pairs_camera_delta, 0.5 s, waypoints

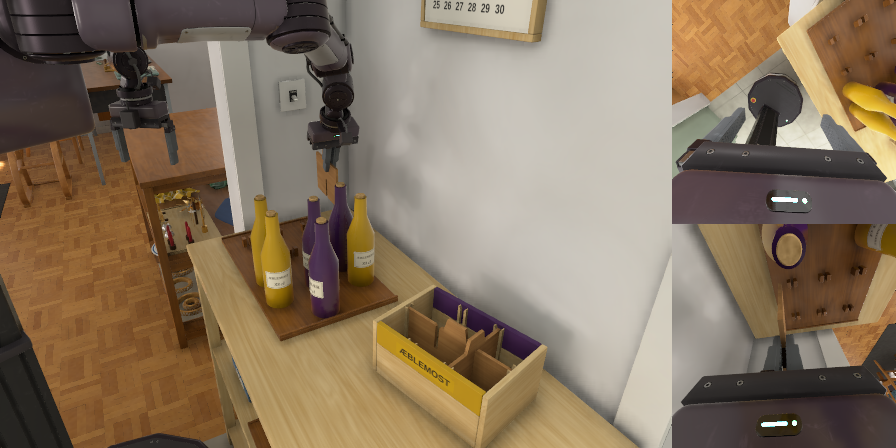R -16 -143 1180, -10 68 72, -93 20 -31, 6. L -414 -148 1072, 3 89 46, 98 8 -20, 110. Base. Camera 660, -3 -88 -47

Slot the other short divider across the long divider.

R: position x=+61 y=-44 z=-92 rotation rx=+0.0 ry=+10.3 rz=+5.7 grip=-6 | L: position x=+0 y=+0 z=+0 | base forward=+0 left=+0 turn_left=+0.0
